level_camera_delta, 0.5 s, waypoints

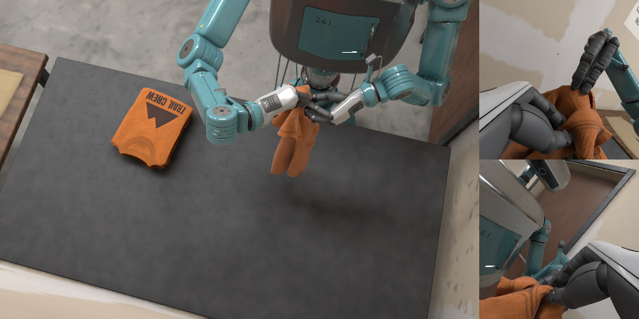R 115 1057 487, 50 82 27, 77 -57 29, 0, tips 13 38 126, 21 51 126, 4 52 126. L 146 1121 510, -86 38 35, 37 0 93, 0, tips 16 -35 125, 22 -49 125, 5 -50 126. Base. Camera 1528, -2 95 31, 100 2 0

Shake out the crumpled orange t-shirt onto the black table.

R500500500t507542477i497473486m501484491 L500500500t505459479i495526485m499515491
